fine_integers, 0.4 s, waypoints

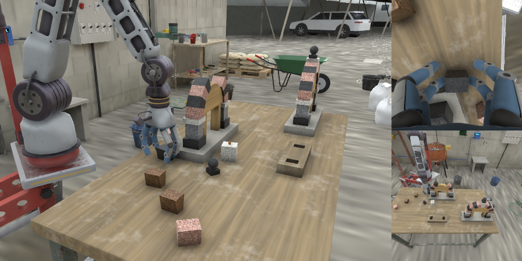R 568 -255 28, 0 0 -100, -28 96 0, 65, tips 18 -41 146, 18 41 146, -18 29 146, -18 -29 146. Base. Camera 174 -1028 423, 52 78 -35, 83 -56 0
56776,-25488,2754,-4494,31083,-18,6544,1820,-4080,14628,1842,4064,14634,-1842,2852,14579,-1842,-2863,14601,0,0,0

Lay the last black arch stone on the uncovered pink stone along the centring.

56774,-25485,3226,-4302,31172,70,6584,1819,-4064,14668,1842,4025,14639,-1842,1130,14066,-1842,-1139,14086,42,23,2
